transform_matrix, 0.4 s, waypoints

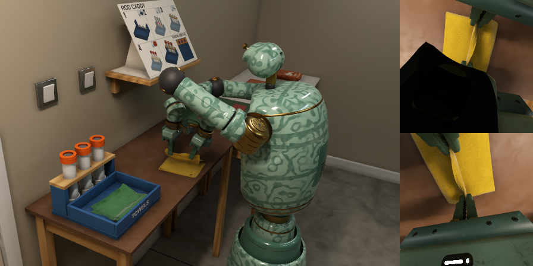R 474 76 58, 6 -2 -100, -5 100 -2, 4. L 376 71 64, 34 2 -94, 8 -100 1, 3. Base. Camera -193 1317 805, 36 -83 -42, -90 -43 7
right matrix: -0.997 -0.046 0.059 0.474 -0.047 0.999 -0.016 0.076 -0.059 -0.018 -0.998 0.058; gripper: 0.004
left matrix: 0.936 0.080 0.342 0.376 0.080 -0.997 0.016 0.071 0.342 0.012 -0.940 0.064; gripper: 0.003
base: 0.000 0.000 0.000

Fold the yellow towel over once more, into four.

right matrix: -0.993 -0.065 -0.095 0.465 -0.065 0.998 -0.010 0.119 0.096 -0.004 -0.995 0.027; gripper: 0.001
left matrix: 0.981 0.104 0.163 0.373 0.102 -0.995 0.019 0.112 0.164 -0.002 -0.986 0.027; gripper: 0.005
